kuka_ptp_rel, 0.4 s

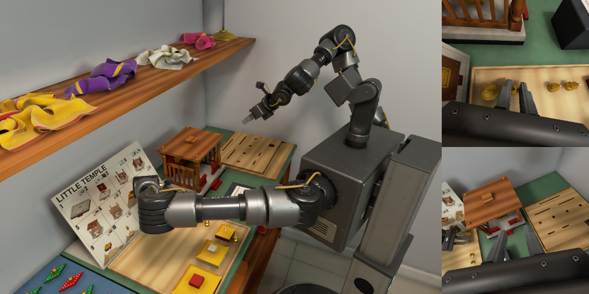R joints 146 7 -110 123 -64 -1 -161, 505 -47 349, 70 8 -71, 11 -99 0, 34. L joints 92 52 -113 85 -42 34 46, 567 303 34, 4 -64 -77, -100 -6 0, 16. Torso joints 641. Base. Camera -200 847 884, 60 -62 -51, -72 -69 0

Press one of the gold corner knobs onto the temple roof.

R: PTP_REL {A1 0.08, A2 0.05, A3 0.04, A4 0.16, A5 -0.02, A6 -0.01, A7 0.12}
L: PTP_REL {A1 2.27, A2 1.31, A3 1.39, A4 2.87, A5 -1.91, A6 -0.95, A7 2.45}
L: GRIP(0.0)
